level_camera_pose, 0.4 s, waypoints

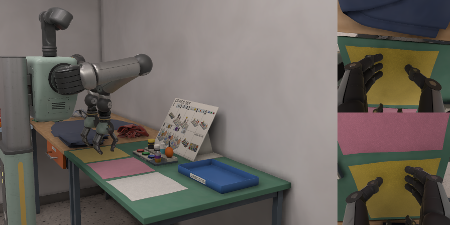R -320 520 1924, 1 100 1, -87 1 -50, 49, tips 0 -34 145, 23 33 147, 0 33 146, -23 33 147. L -413 521 2081, 1 100 1, 86 -2 50, 50, tips 0 35 145, 23 -32 146, 0 -33 146, -23 -33 146. Base. Camera 566, 0 17 99, 100 0 0
R420630731501600501413501450049t500500500i500500500m500500500r500500500 L397630770501600501586498550050t500500500i500500500m500500500r500500500 B500500500

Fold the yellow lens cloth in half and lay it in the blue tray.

R420634731501600501413501451050i500500499m500501500 L396635770501600501586498551051m500499500
